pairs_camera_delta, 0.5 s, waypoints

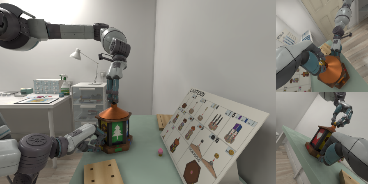R -163 226 631, 42 65 64, 49 -75 44, 0, tips 21 44 153, 24 73 155, 9 54 93. L -107 27 666, -1 98 18, -5 -18 98, 19, tips 21 -38 153, 34 -77 155, 9 -77 154. Base. Camera 371, 2 -98 -18

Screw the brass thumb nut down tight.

R: position x=+0 y=+4 z=+0 rotation rx=-0.2 ry=+0.1 rz=+0.2 thumb thumb_x=+0 thumb_y=+0 thumb_z=+0 index index_x=+0 index_y=-4 index_z=-2 middle middle_x=+0 middle_y=+0 middle_z=+0 | L: position x=+1 y=+1 z=+1 rotation rx=-0.5 ry=+44.2 rz=+8.3 grip=-15 thumb thumb_x=+3 thumb_y=-16 thumb_z=-4 index index_x=-2 index_y=+10 index_z=-3 middle middle_x=+0 middle_y=+7 middle_z=-3 | base forward=+0 left=+0 turn_left=+0.0
